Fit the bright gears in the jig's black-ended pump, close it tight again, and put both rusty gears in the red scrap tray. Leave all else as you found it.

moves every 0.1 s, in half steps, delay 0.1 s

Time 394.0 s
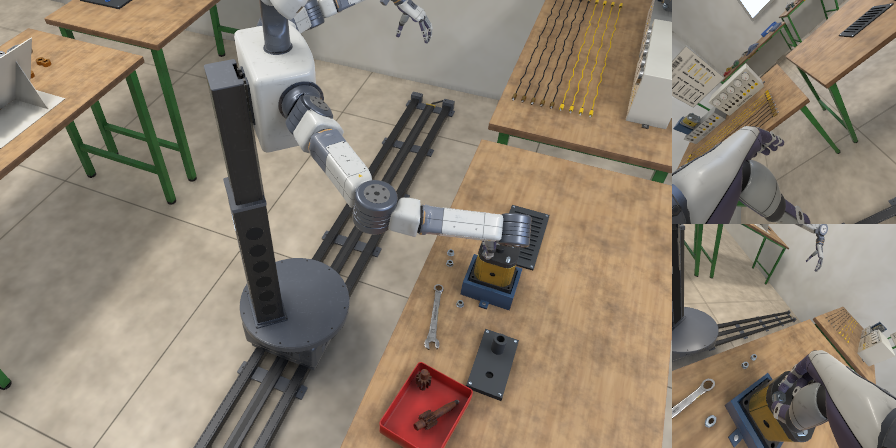C546 R590793508499600501503499600004t515533624i516560625m506543572r490540564l479539557e515736494 L563784767500600500408500539096t515510623i521397625m504396626r487396622l471397603e467752754

R499500499499586499500t501513496m500500497r500500497l501500498
R499500499499610499500m500500497r500500497l500500498
R499500499500610500500m500500497r500500497l500500498
R500500497500598500500
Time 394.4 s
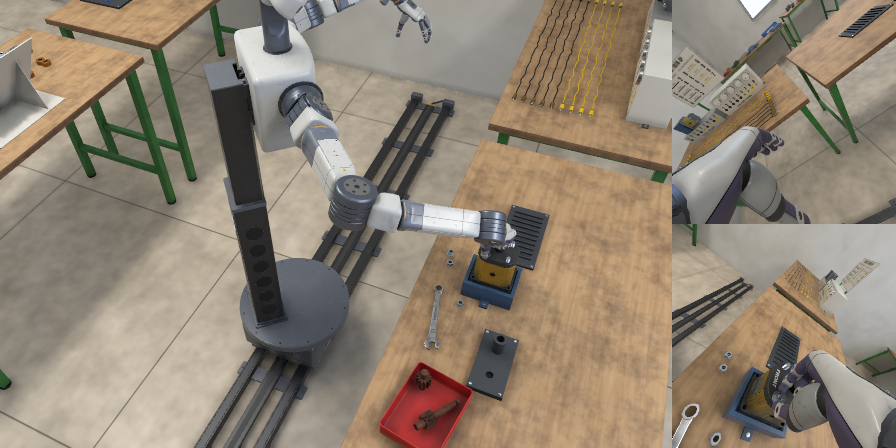C546 R590793508499600500559501580003t514534624i516561625m506544568r490540560l479540554e502727488 L563784767500600500408500539096t515510623i521397625m504396626r487396622l471397603e467752754

R500500497500586500500t503512496m500500497r500501497l500501498
R500500497499576499500
R499500496499564499500m500500497l500501498
R499500499499558499500
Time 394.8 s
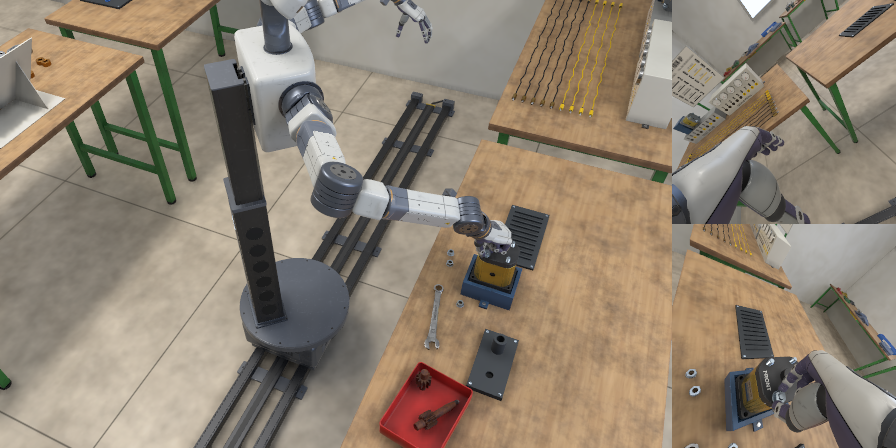C546 R590793508499600500593501536003t515534624i516561625m506544565r490541557l479541552e494715487 L563784767500600500408500539096t515510623i521397625m504396626r487396622l471397603e467752754

R499500499500556500500m500501498r499501499l500501499
R499500499500558500500e500488503
R499502499500564500500e495520494
R499502499500572500500e499548490
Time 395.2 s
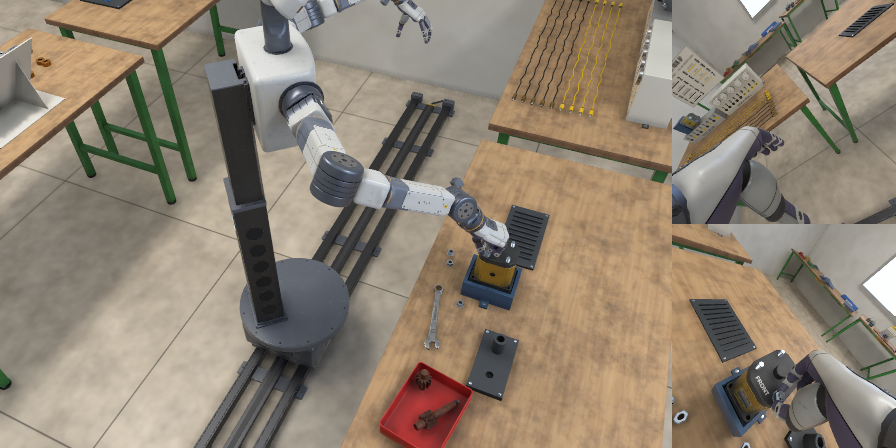C546 R590793508499600501600501498004t515534624i516561625m506545563r490542556l478542551e494709488 L563784767500600500408500539096t515510623i521397625m504396626r487396622l471397603e467752754

R499500499500576500500e509556492
R499500499499590501500
R499500499499608501500
R499500499499624501500
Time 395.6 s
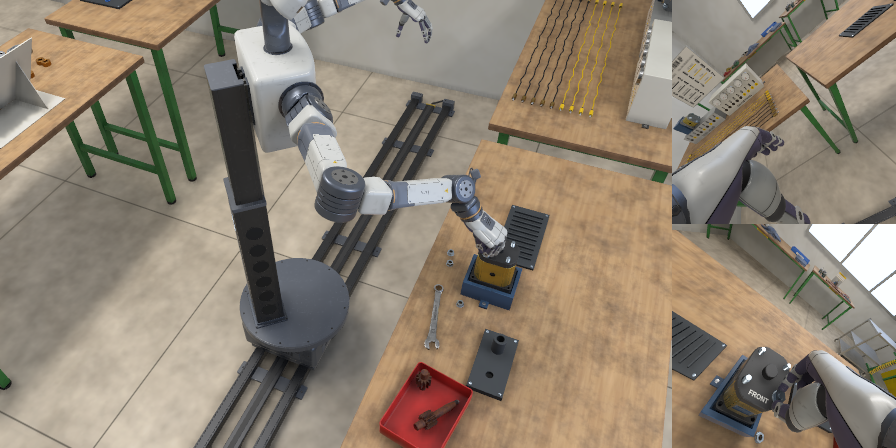C546 R590793508500600501584501445004t516534624i516561625m506545563r490542556l478542551e495719487 L563784767500600500408500539096t515510623i521397625m504396626r487396622l471397603e467752754

R499500499499628501500
R499500499499630501500
R499500499500628503500t501512497i501490497r500501500
R497500500498588504500t501506499i501496499
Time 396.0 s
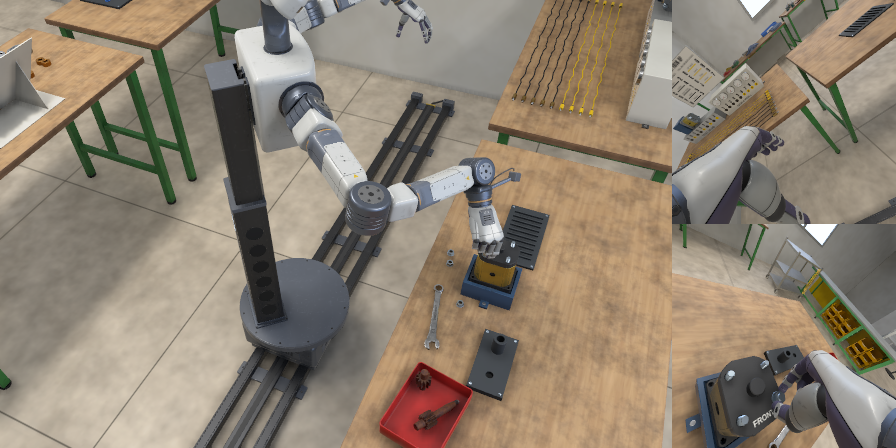C546 R590793507501600501523501403004t515533624i516560625m506545563r490542556l478542551e511735492 L563784767500600500408500539096t515510623i521397625m504396626r487396622l471397603e467752754

R497498500498532504500t501500500i500501500r500499500
R497498500499474501500t501498500i500503500r500499500
R496498498499432499500t501497500i500503500
R497500500499400499500i500502500
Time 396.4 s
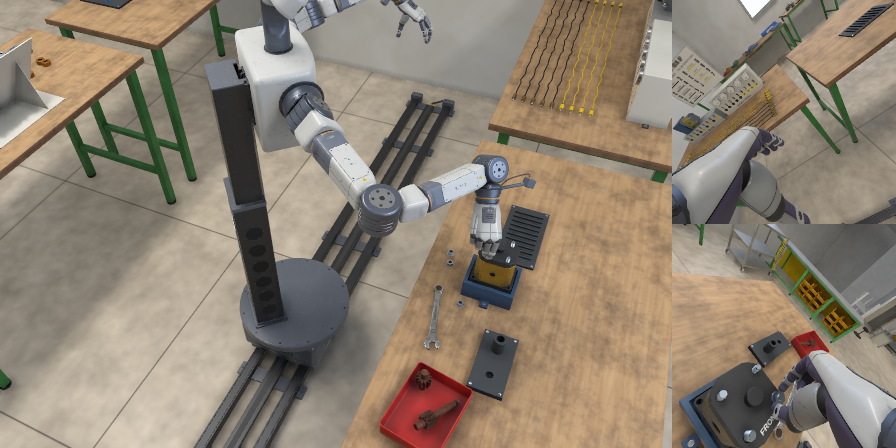C546 R590793507500600500498500400008t515531624i516562625m506545563r490541556l478542551e518741496 L563784767500600500408500539096t515510623i521397625m504396626r487396622l471397603e467752754

R499500499497382500500
R500500500499372499500t500500499
R499500501499372499500i500499500e412406475
R497500500500384497500t499501499
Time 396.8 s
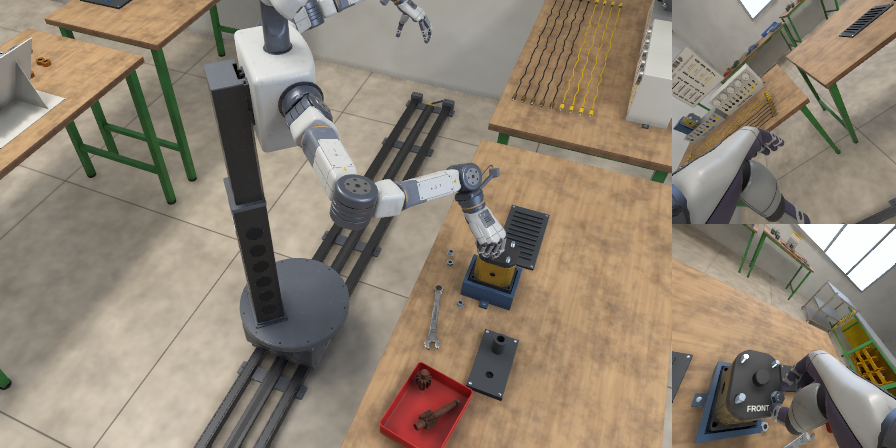C546 R590793507500600498569498428010t516530624i516564625m506545563r490541556l478542551e503726488 L563784767500600500408500539096t515510623i521397625m504396626r487396622l471397603e467752754

R497500500502404496500t499499500i499500500m500500502r500500501l500499501
R499500499502418496500r500500503l500499503e474440505
R500500500503428497500i500501500l501499502
R501500501503438497500m500500502
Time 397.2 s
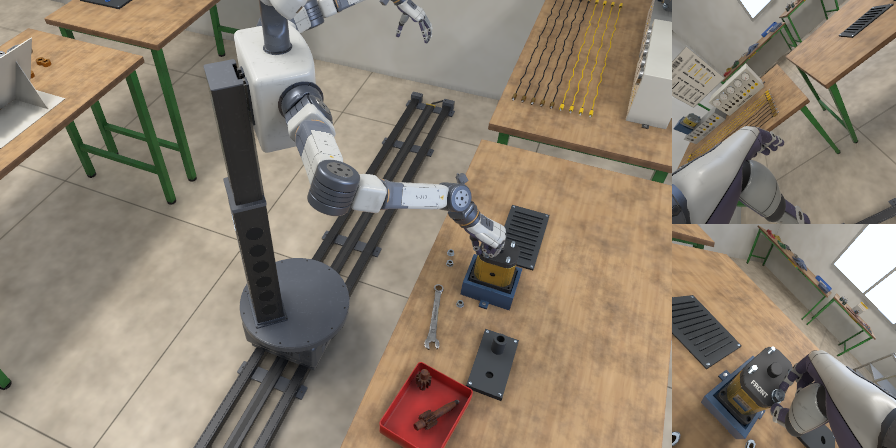C546 R589793507502600499599497485010t515529624i515565625m506544564r490541558l478541553e492714487 L563784767500600500408500539096t515510623i521397625m504396626r487396622l471397603e467752754

R501498501502446496500l500500501e501484504
R500498497500450497500m500500502
R502498496500452497500m500500502r500499501
R501500499501448499500t500499501m500500502r500500502l500500501
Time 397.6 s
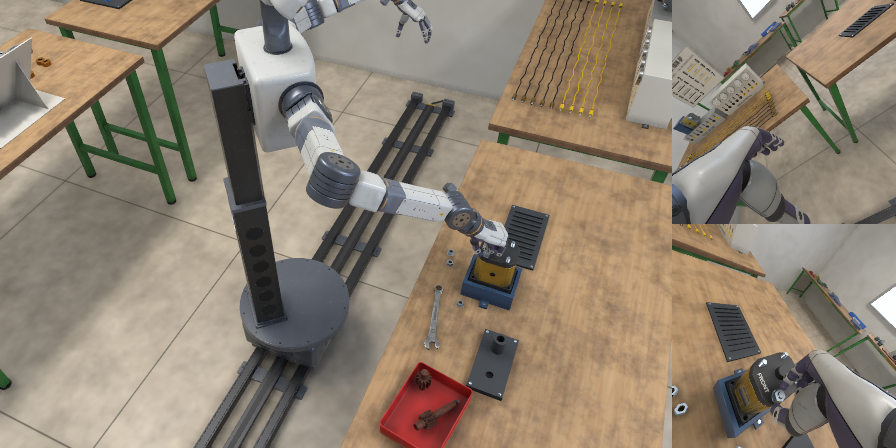C546 R589793507504600501598496521011t515529624i516565625m506544566r490541559l478541554e492709488 L563784767500600500408500539096t515510623i521397625m504396626r487396622l471397603e467752754

R501502499501440499500m500500502r500500502l501499502
R501502501501432499500i499500500m500500502r500499504l501498503
R503500503501426499500m500500502l501499503
R501500501501412499500m500500502r500500502
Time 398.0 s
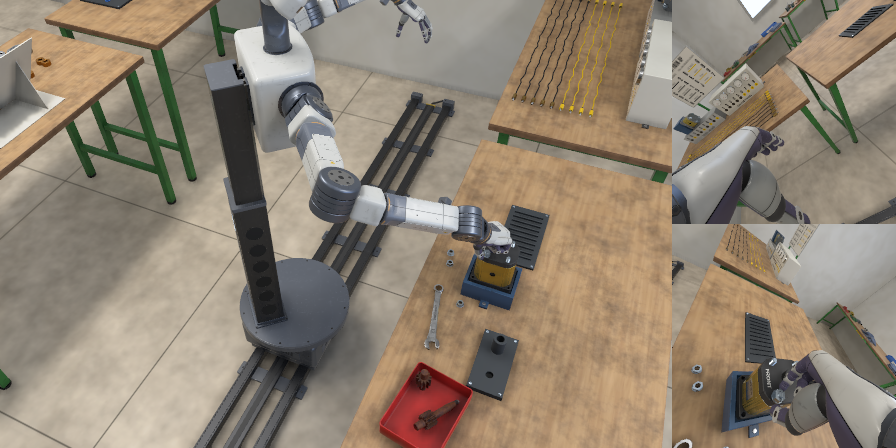C546 R590793507504600503581495559012t515528625i515565625m507544569r490540563l479539557e493718486 L563784767500600500408500539096t515510623i521397625m504396626r487396622l471397603e467752754

R503500500503394497500i500501500m500500502r500500502l500500502
R503500500503392497500m500500502r500500502
R503502500503406500500m500500502
R500502500501434501500m500500502
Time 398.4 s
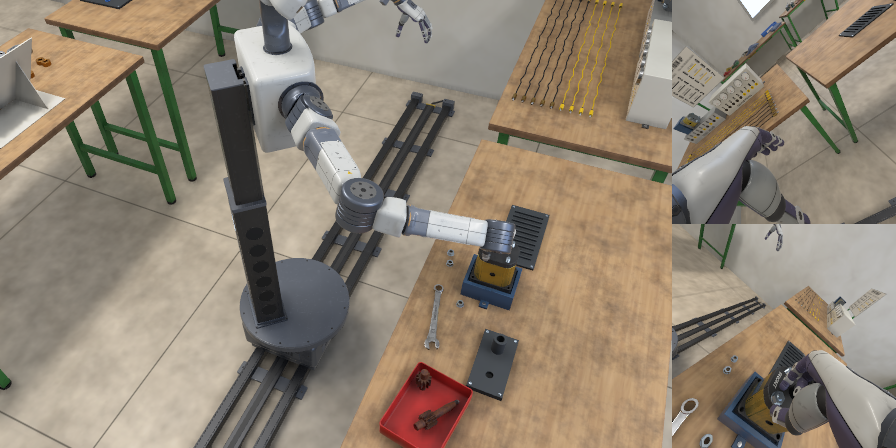C546 R590793507503600507533492594012t515528625i515566625m507544571r490540565l478539559e506730489 L563784767500600500408500539096t515510623i521397625m504396626r487396622l471397603e467752754

R497500500500458503500m500500502
R497500500499480501500
R499500499m499500502
hold
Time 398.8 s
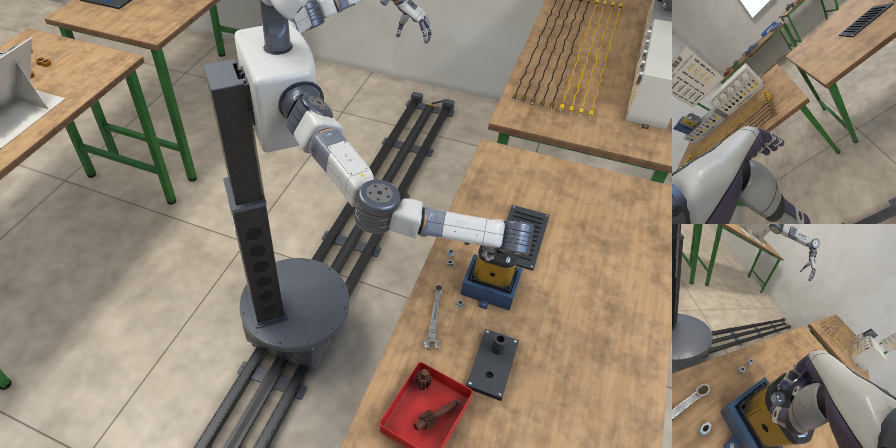C546 R590793508500600509500491600012t515528625i515567625m507544573r490540566l478539559e516737494 L563784767500600500408500539096t515510623i521397625m504396626r487396622l471397603e467752754

Rm500500501
hold
hold
hold
R500502500
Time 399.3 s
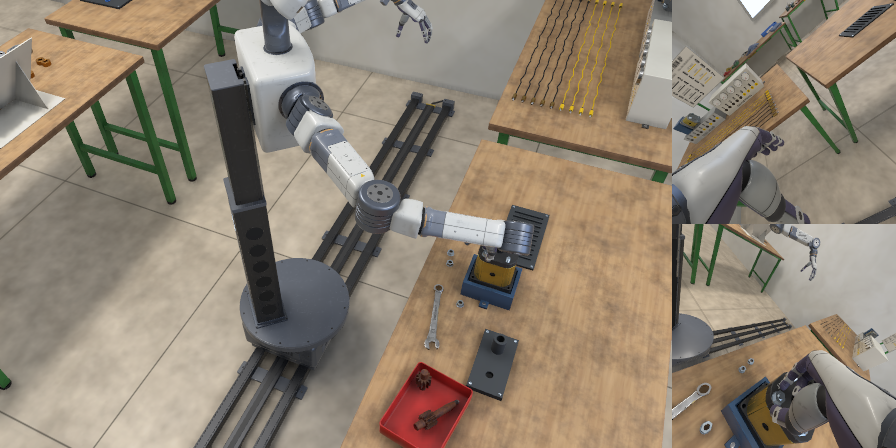C546 R590793507499600508500492600012t515528625i515567625m506544574r490540566l478539559e516737495 L563784767500600500408500539096t515510623i521397625m504396626r487396622l471397603e467752754

R501502499500502500500t500506500i500496500
hold
Rt500506500i500496500
Rt500505500i500496500
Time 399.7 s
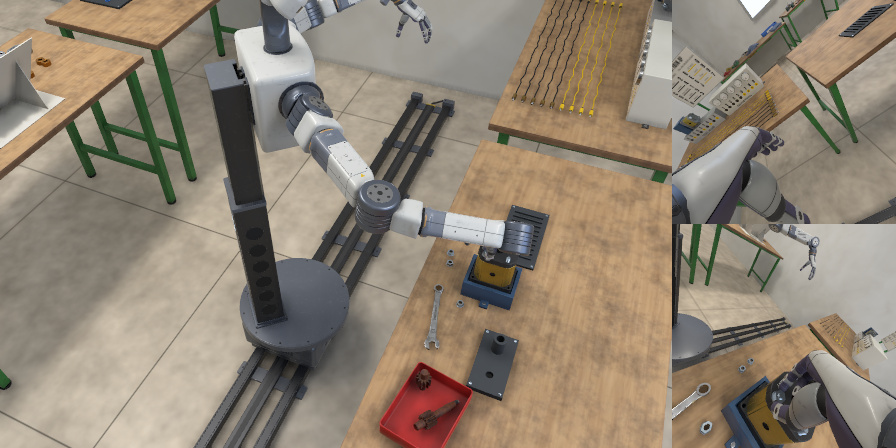C546 R590793507499600508501492600007t515532625i515564625m507544574r490540566l478539559e516737495 L563784767500600500408500539096t515510623i521397625m504396626r487396622l471397603e467752754

Rt500500499i500497500
Rt501512496i502489497m500500499r500500499
R500502500t502524490i504478491m500500497r500500497l501500498
Rt504532485i506470485
Rm500500497r500500497l501501497
Rm500500497r500500497
